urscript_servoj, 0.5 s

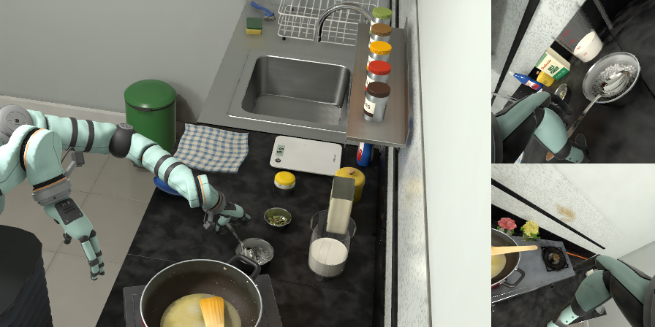R joints 155 76 -109 97 142 -123 121, 462 -274 485, -1 1 -100, 79 -61 -1, 81, tips 13 -10 103, 18 89 104, 3 90 105. L joints 61 47 -49 78 60 -97 101, 638 308 45, -2 9 -100, -83 -55 -3, 23, tips 13 -13 91, 14 -65 92, 5 -33 67. Torso joints 234. Camera 841 -1091 1380, -10 78 -61, 98 17 6
servoj([2.7024, 1.3239, -1.9004, 1.6897, 2.4760, -2.1458, 2.1077]) # right
rq_move(0) # right
set_thumb([0.013, -0.010, 0.103]) # right
set_index([0.018, 0.089, 0.104]) # right
set_middle([0.003, 0.090, 0.105]) # right
servoj([1.0566, 0.8226, -0.8538, 1.3537, 1.0392, -1.7005, 1.7617]) # left
rq_move(182) # left
set_thumb([0.013, -0.013, 0.091]) # left
set_index([0.014, -0.065, 0.092]) # left
set_middle([0.005, -0.033, 0.067]) # left
set_torso([0.234])

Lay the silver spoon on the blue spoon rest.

servoj([1.0625, 0.8293, -0.8461, 1.3663, 1.0548, -1.7210, 1.7656]) # left
rq_move(173) # left
set_thumb([0.014, -0.013, 0.091]) # left
set_index([0.013, -0.066, 0.092]) # left
set_middle([0.005, -0.037, 0.063]) # left
